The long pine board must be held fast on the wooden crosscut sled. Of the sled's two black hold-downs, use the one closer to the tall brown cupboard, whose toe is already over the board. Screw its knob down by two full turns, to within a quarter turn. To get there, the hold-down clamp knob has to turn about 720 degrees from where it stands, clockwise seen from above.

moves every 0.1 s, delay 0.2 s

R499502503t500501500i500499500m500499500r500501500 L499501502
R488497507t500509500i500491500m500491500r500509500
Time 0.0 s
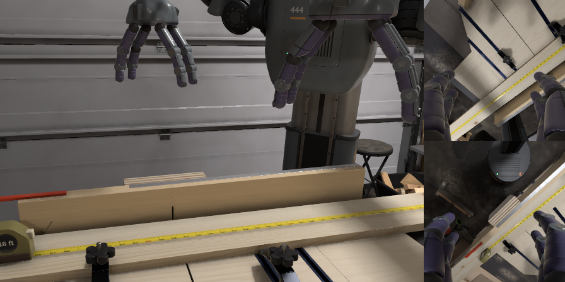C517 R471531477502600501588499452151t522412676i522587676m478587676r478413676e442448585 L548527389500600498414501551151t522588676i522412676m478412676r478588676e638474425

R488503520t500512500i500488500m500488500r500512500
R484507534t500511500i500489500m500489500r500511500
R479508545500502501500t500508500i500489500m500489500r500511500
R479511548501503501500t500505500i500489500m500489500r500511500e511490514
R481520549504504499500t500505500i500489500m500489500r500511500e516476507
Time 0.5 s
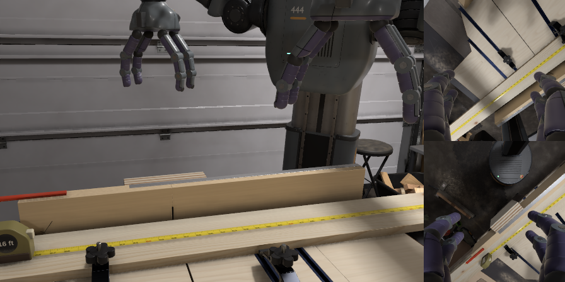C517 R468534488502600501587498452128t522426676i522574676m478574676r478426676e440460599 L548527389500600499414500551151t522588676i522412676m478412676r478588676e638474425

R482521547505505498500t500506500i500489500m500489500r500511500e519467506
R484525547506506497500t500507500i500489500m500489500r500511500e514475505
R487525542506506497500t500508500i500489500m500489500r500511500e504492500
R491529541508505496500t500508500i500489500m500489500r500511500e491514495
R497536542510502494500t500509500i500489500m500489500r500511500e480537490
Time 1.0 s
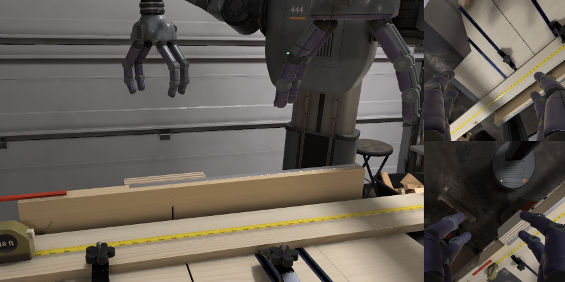C517 R466540502502600501588499452102t522436676i522557676m478557676r478443676e446464613 L548527389500600499414500551151t522588676i522412676m478412676r478588676e638474425

R495529536508500496500t500509500i500489500m500489500r500511500e478541489
R495525533506500497500t500509500i500495500m500495500r500505500e482533488
R503531532508498494500t500509500i500495500m500495500r500505500
R502528529507498495500t500511500 L499501499
R494528525505498497500t500504500i500491499m500491499r500509499
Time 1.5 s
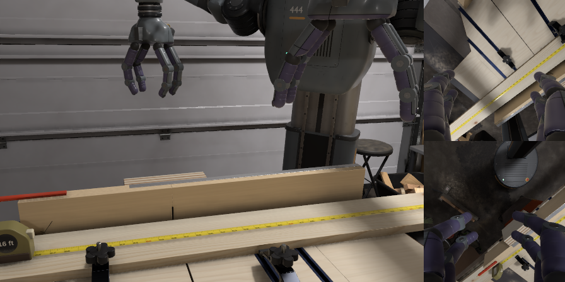C517 R463542508502600500587498451076t522449676i522545676m478545676r478455676e450465619 L548527389500600499414501551151t522588676i522412676m478412676r478588676e638474425

R489535519503498497500t500514498i500476495m500476495r500524495
R490536509503497497500t500505499i500494499m500494499r500506499
R494527495t500501500i500507501m500507501r500493501
R494516485502497499500 L497501498
R489509480500497502500
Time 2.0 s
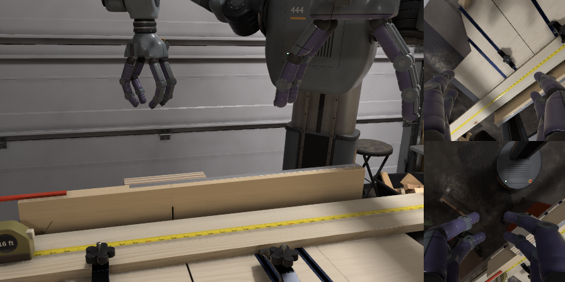C517 R458552510501600500587499451053t522461675i522533675m478533675r478467675e449465618 L548527389500600499414501551151t522588676i522412676m478412676r478588676e638474425

R488508483499497503500e459583464
R488508488499497502500e465588465
R486505489499496502500e470588463
R487507490499496501500e476586459
R490507489499496501500
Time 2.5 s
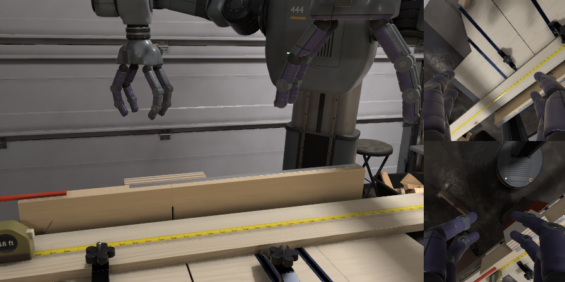C517 R456554498502600502590499457066t522458676i522542676m478542676r478458676e437485609 L548527389500600499414500551151t522588676i522412676m478412676r478588676e638474425

R496508482500491500500 L497501499
R498509471500484499500e487593424
R496508462500478499500e492587413
R498508455500471499500
R499507452500465500500
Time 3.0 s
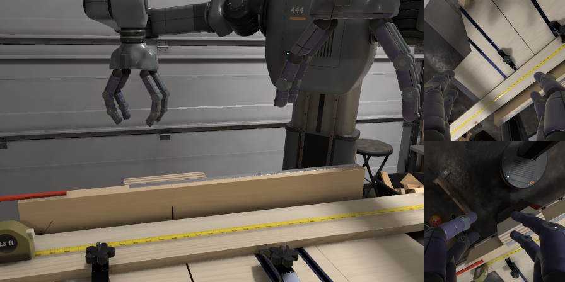C517 R455556483502600501598499480066t522458676i522542676m478542676r478458676e432513592 L548527389500600499414500551151t522588676i522412676m478412676r478588676e638474425

R500506452499458501500
R500506453499454501500
R499506455499452500500
R499506456500452500500
R498506457499452501500
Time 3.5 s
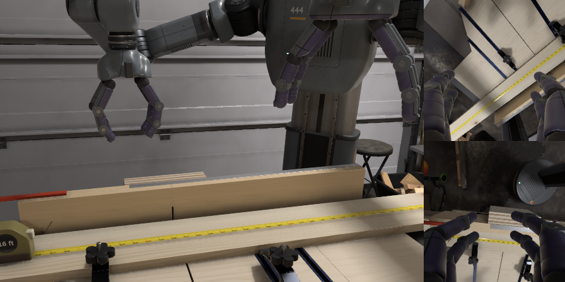C517 R454558458501600502584498555066t522458676i522542676m478542676r478458676e432525564 L548527389500600499414501551151t522588676i522412676m478412676r478588676e638474425

R499507456499451500500
R499507456499451500500e510477434
R500507456499452500500e508461438
R498506458498453500500e510456441
R497507460498454500500e515458442
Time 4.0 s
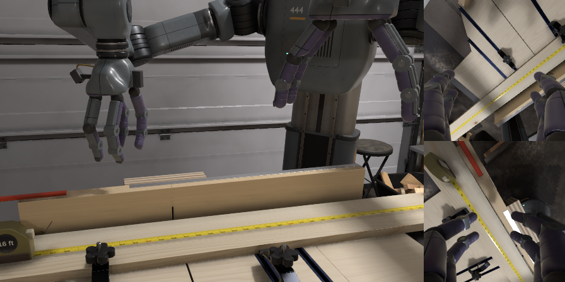C517 R454560434500600502508498600066t522458676i522542676m478542676r478458676e433517542 L548527389500600499414501551151t522588676i522412676m478412676r478588676e638474425

R496507462498456500500e521468442
R496508464498457500500e526481444
R497509467499456500500
R497509469499456500500
R498510471498456500500
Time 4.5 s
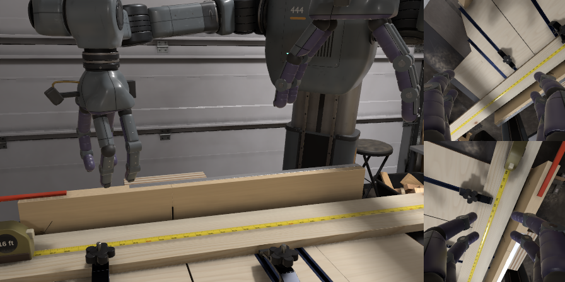C517 R454564413500600501431499573066t522458676i522542676m478542676r478458676e438506525 L548527389500600499414501551151t522588676i522412676m478412676r478588676e638474425

R498510474498456500500
R497511478499456501500
R496512481499456501500
R497514483499458500500
R498516486499462500500
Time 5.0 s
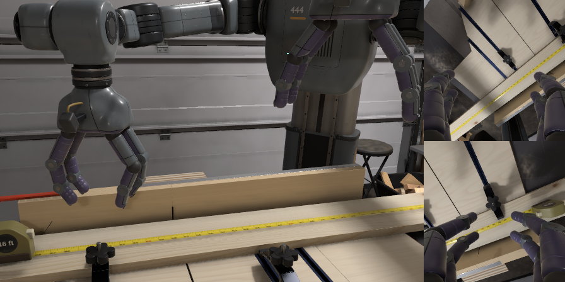C517 R454569400500600500400500498066t522458676i522542676m478542676r478458676e447506512 L548527389500600499414501551151t522588676i522412676m478412676r478588676e638474425

R498516491499469500500
R498515496499477500500
R499510499500487500500
hold
hold
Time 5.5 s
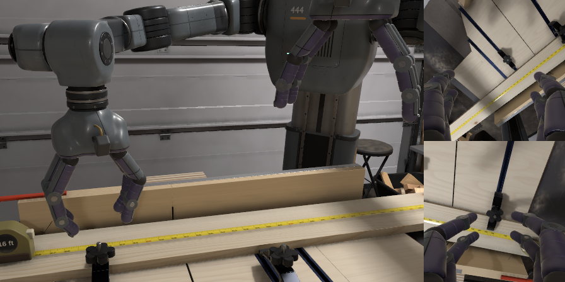C517 R454576395500600500414500449066t522458676i522542676m478542676r478458676e452507507 L548527389500600499414501551151t522588676i522412676m478412676r478588676e638474425

hold
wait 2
R498503501
R497504501
hold
hold
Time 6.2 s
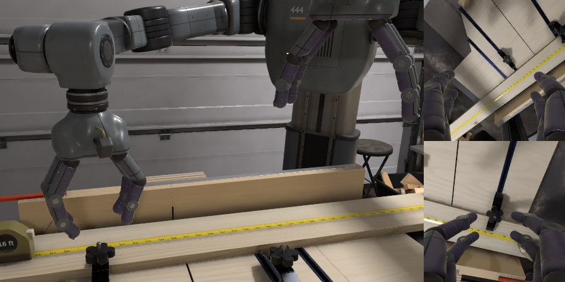C517 R453576395500600500414499449066t522458676i522542676m478542676r478458676e452507507 L548527389500600499414500551151t522588676i522412676m478412676r478588676e638474425

hold
R500509500500504500500t500507500i500493500m500493500r500507500
R500516500500509500500t500512500i500488500m500488500r500512500
R499522500500510499500t500512500i500488500m500488500r500512500
R499524500500510499500t500513500i500487500m500487500r500513500
R500524500500510500500t500512500i500487500m500487500r500513500
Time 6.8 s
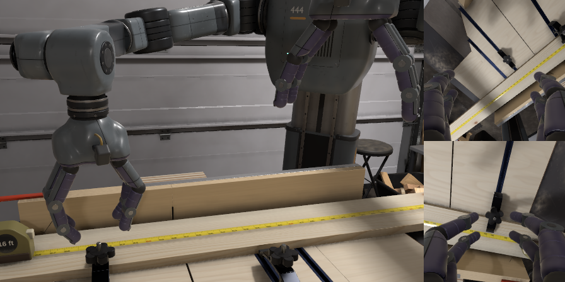C517 R453580395499600500410499456050t522466676i522535676m478535676r478465676e453509506 L548527389500600499414500551151t522588676i522412676m478412676r478588676e638474425

R500521500499510500500t500503499i500495499m500495499r500505499
R499517500499509500500t500507498i500489497m500489497r500511497
R498513501500508500500t500501499i500498499m500498499r500502499
Rt500507499i500491498m500491498r500508498
R500507502t500506499i500491498m500491498r500509498
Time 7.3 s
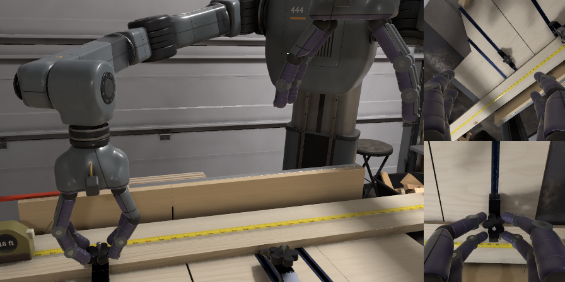C517 R453590394499600499404499473025t522478675i522522675m478522675r478478675e455513505 L548527389500600499414501551151t522588676i522412676m478412676r478588676e638474425

Rt500507498i500489497m500489497r500511497
Rt500507498i500488497m500488497r500511497
Rt500508497i500487496m500487496r500512496
Rt500509497i500486496m500486496r500513496
Rt500510497i500485495m500485495r500515495
R500507502501504499500i500484495m500483495r500516495
R500507502500521499500t500511496i500482494m500482494r500517494
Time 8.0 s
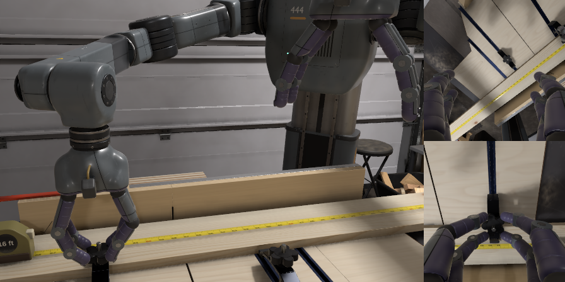C517 R453590394499600499403499476023t522480675i522522675m478521675r478479675e455513505 L548527389500600499414500551151t522588676i522412676m478412676r478588676e638474425

R500507502500540499500
R499507501501548499500
R499507501501550499500
R500507501500551500500
R500507501500551500500
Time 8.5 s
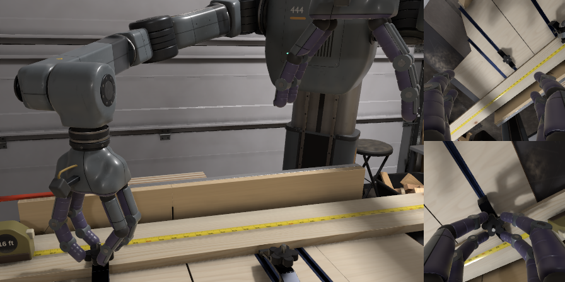C517 R453590394499600500410500543022t522480675i522521675m478521675r478479675e455513505 L548527389500600499414501551151t522588676i522412676m478412676r478588676e638474425

R499507501500550499500
R499507501500550499500
R499507501500550499500
R499507501500551500500
R498507501500551500500
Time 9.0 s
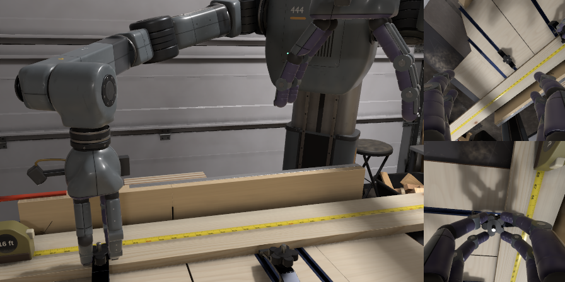C517 R454590394499600500482500598022t522480675i522521675m478521675r478479675e456513504 L548527389500600499414500551151t522588676i522412676m478412676r478588676e638474425

R498507501500550499500
R498507501500550499500
R498507501500551500500
R498507501500551500500
R497507501500550500500
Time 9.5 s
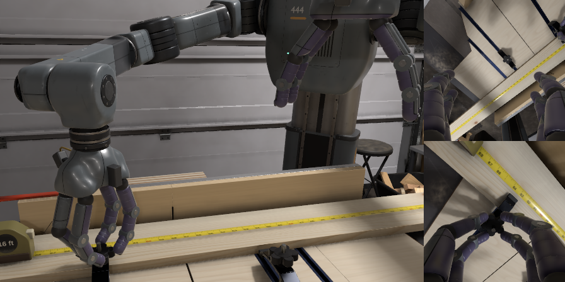C517 R454590394500600500570500571022t522480675i522521675m478521675r478479675e456514504 L548527389500600499414500551151t522588676i522412676m478412676r478588676e638474425

R497507502500550500500
R497507502500551500500
R497507502500551499500
R497507502500550499500
R497507502501550500500
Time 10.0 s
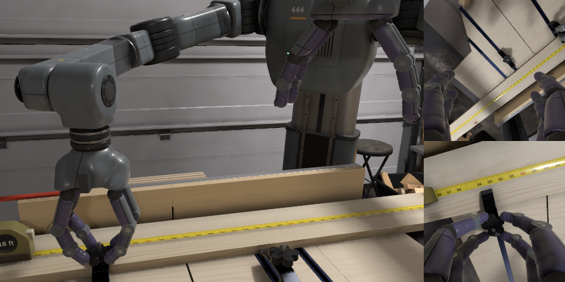C517 R454590394500600500599500484022t522480675i522521675m478521675r478479675e456514504 L548527389500600499414500551151t522588676i522412676m478412676r478588676e638474425

R497507502501551500500
R498507502500549500500t500509497i500486496m500486495r500514496
R498507502500531500500t500504499i500495499m500494499r500505499
R498507502501511500500t500499500i500501500m500501500r500499500
R498507503501502500500t500498500i500502500m500502500r500498500
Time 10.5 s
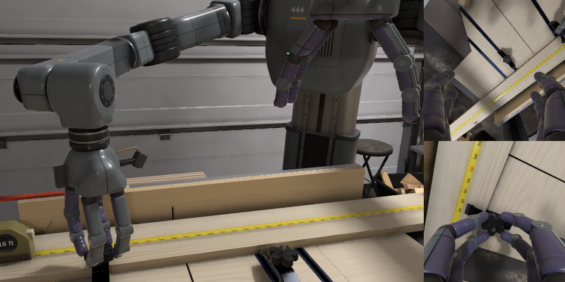C517 R454590394501600499555499416023t522480675i522521675m478521675r478479675e456515505 L548527389500600499414500551151t522588676i522412676m478412676r478588676e638474425

Rt500497500i500503500m500503500r500497500
R498507502t500496500i500504500m500504500r500496500
Rt500490500i500510500m500509500r500491500
Ri500511500m500509500
R499501501500498500500i500508500m500506500
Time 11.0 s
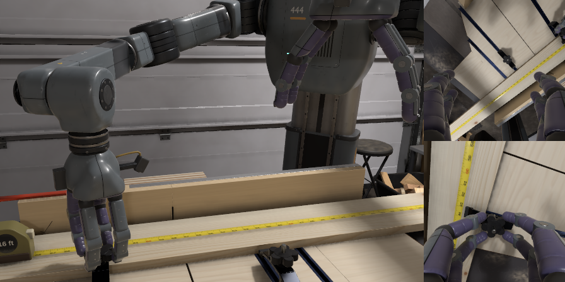C517 R453592394500600500553500415034t522474676i522527675m478527676r478474676e456515505 L548527389500600499414500551151t522588676i522412676m478412676r478588676e638474425

R499501501500481500500i500502500r500497500
R500502501500461499500
R499502501500452499500
R499502501500450500500
R499502501500450500500
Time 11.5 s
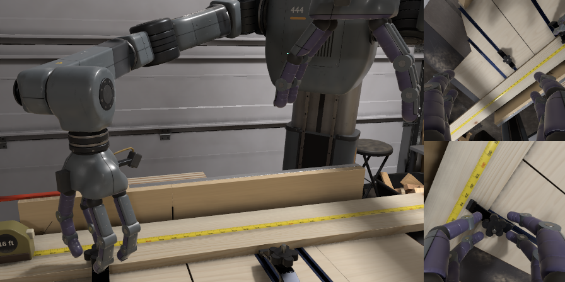C517 R453591394500600500586500450047t522468676i522534675m478533676r478468676e456515505 L548527389500600499414500551151t522588676i522412676m478412676r478588676e638474425

R500503501500450500500
R500503501500450499500
R499502501501450499500
R499502501500450500500
R500502501500450500500
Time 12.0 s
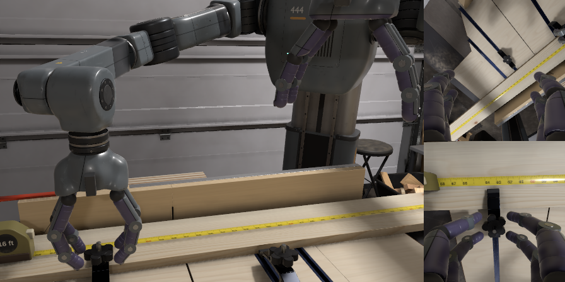C517 R453592394500600501591499541047t522467676i522534675m478533676r478467676e456514504 L548527389500600499414501551151t522588676i522412676m478412676r478588676e638474425

R499502501500450500500
R499502501500450500500
R499502501500450500500e522498481
R500502501500450499500
R500503501500450499500
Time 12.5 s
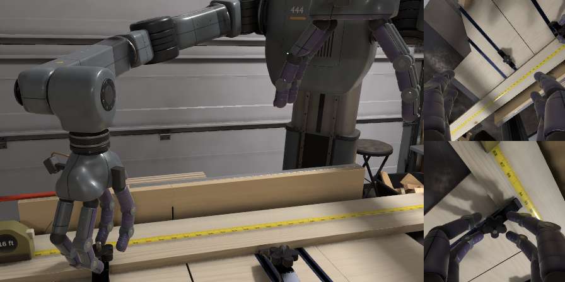C517 R453591394499600500519500598047t522467676i522534675m478533676r478467676e456514504 L548527389500600499414500551151t522588676i522412676m478412676r478588676e638474425

R499503501500450500500
R499502501500450500500
R499502501500451500500
R499502501500451500500
R500502501500450499500
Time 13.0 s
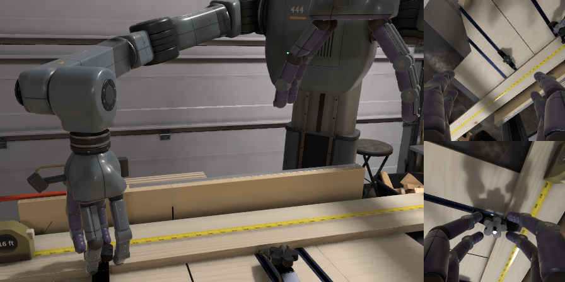C517 R453592394499600500431499573047t522467676i522534675m478533676r478467676e456514505 L548527389500600499414500551151t522588676i522412676m478412676r478588676e638474425

R499502501500450499500
R499502501500450500500
R499502501500451500500t500502500i500499500m500498500r500502500
R499502501500467500500t500510500i500490500m500490500r500510500
R499502501500487500500t500511500i500489500m500488500r500511500
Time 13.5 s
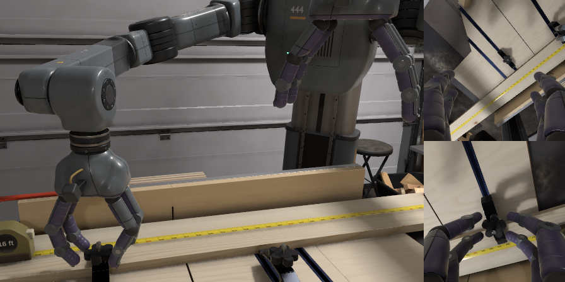C517 R454592394499600499401499487047t522468676i522534675m478533676r478468676e455514505 L548527389500600499414500551151t522588676i522412676m478412676r478588676e638474425

Rt500510500i500489500r500510500
Rt500499500i500496500m500495500r500499500
Ri500496501m500497500
Rt500504499i500497499m500495498r500507498
R499502501500502499500t500511497i500490497m500488496r500515496
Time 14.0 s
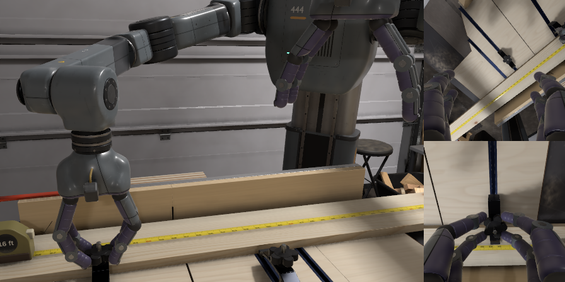C517 R454591394499600499403499475028t522475676i522523676m478522676r478473676e455514505 L548527389500600499414500551151t522588676i522412676m478412676r478588676e638474425

R499502501500517499500t500516495i500484493m500483493r500522493
R499502501500537500500m500482493
R499502501500548500500t499511496
R499502501500550500500
R499502501500550500500
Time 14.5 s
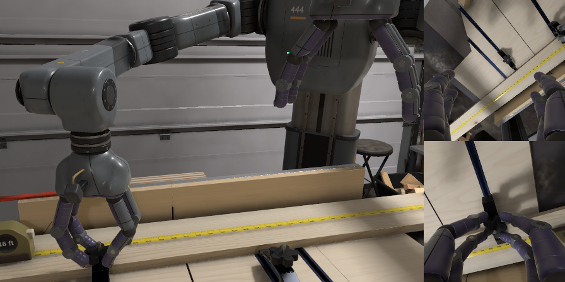C517 R454592394499600500402499522021t523480675i522520675m478520675r478476676e455514505 L548527389500600499414500551151t522588676i522412676m478412676r478588676e638474425

R499501501500550500500
R499502501500550500500
R499502501500550500500
R499501501500550500500
R499502501500550500500
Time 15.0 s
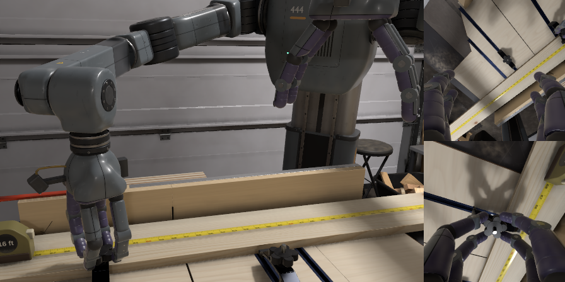C517 R453592394499600500461499592021t523480675i522520675m478520675r478477676e456514504 L548527389500600499414501551151t522588676i522412676m478412676r478588676e638474425

R499502501500550500500
R500501501500550500500
R500502501500550500500
R500502500500550500500
R500501501500550500500
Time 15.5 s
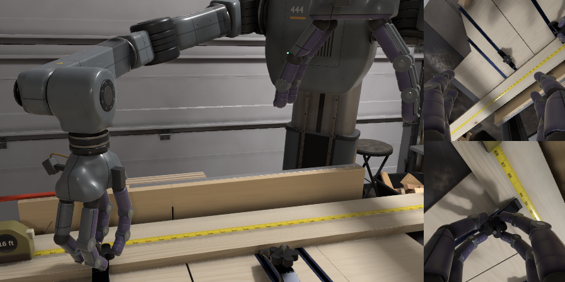C517 R453592395500600501552499585021t523480675i522520675m478520675r478477676e456514504 L548527389500600499414501551151t522588676i522412676m478412676r478588676e638474425

R499502501500550500500
R499502501500550500500
R499501501500550500500
R499502501500550500500
R499502501500550500500
